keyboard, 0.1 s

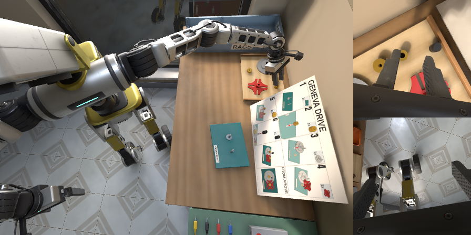R -435 590 -34, 0 100 0, -91 0 -42, 110. L 427 750 493, 34 86 -37, -73 0 -69, 34. Base. Camera 824, -9 92 39, 99 10 0

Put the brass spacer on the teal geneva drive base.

L> d3 f12 q1
